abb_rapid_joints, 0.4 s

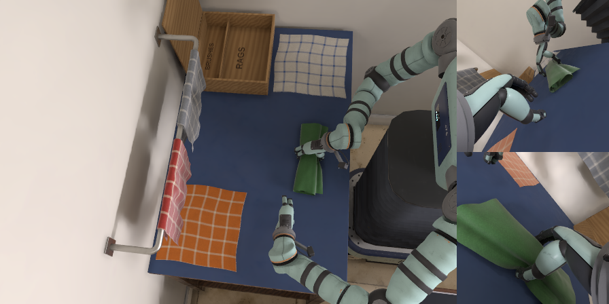R joints 34 13 -52 110 36 -120 105, 418 -6 13, 0 0 -100, 100 -5 0, 55, tips 13 5 104, 18 73 105, 4 73 106. L joints 49 62 -62 82 -46 58 66, 482 188 46, 4 -47 -88, -8 88 -48, 29, tips 13 -19 104, 18 -60 105, 3 -60 105. Torso joints 235. Base. Camera 506 538 1364, 13 -37 -92, -99 -12 -9
T_ROB_R: MoveAbsJ [34.3,13.4,-52.1,109.7,36.3,-120.3,105.1], vmax, fine, tool0;
T_ROB_R: g_MoveTo 55.1;
T_ROB_R: Set_thumb [12.7,5.4,104.5];
T_ROB_R: Set_index [17.5,72.9,105.5];
T_ROB_R: Set_middle [3.5,73.5,105.6];
T_ROB_L: MoveAbsJ [49.1,61.9,-61.8,82.4,-46.4,58.3,65.9], vmax, fine, tool0;
T_ROB_L: g_MoveTo 28.7;
T_ROB_L: Set_thumb [12.9,-18.8,104.4];
T_ROB_L: Set_index [17.7,-60.2,105.2];
T_ROB_L: Set_middle [3.3,-60.1,105.2];
Set_torso [235.1];
Set_base [0.0,0.0,0.0];

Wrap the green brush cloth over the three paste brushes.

T_ROB_R: g_MoveTo 40.1;
T_ROB_R: Set_thumb [12.7,4.7,104.5];
T_ROB_R: Set_index [17.5,67.2,105.5];
T_ROB_R: Set_middle [3.5,66.8,105.7];
T_ROB_L: g_MoveTo 28.5;
T_ROB_L: Set_thumb [13.0,-18.7,104.4];
T_ROB_L: Set_index [17.7,-59.8,105.2];
T_ROB_L: Set_middle [3.3,-60.1,105.1];
